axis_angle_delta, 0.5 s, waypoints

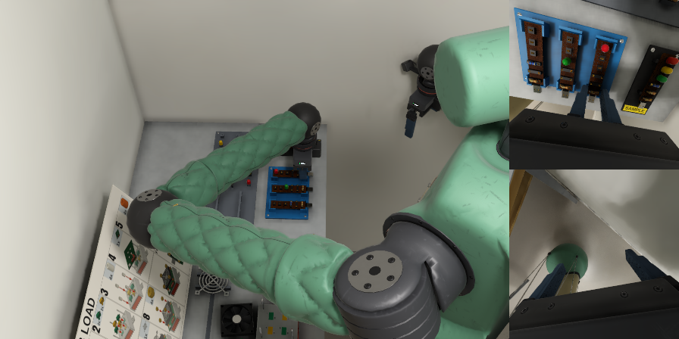R 424 -465 978, 1 1 -100, 1 -100 -1, 110. L 598 -185 886, 0 0 -100, 62 -78 0, 24. Base. Camera -105 630 2359, 44 -40 -80, -73 -68 -6

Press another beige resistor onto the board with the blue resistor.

right position: 0.0 0.0 0.0
left position: 1.1 1.0 2.0; rotation: 0.19 -0.59 0.78 0.7; gripper: 2.4
base: 0.0 0.0 0.0
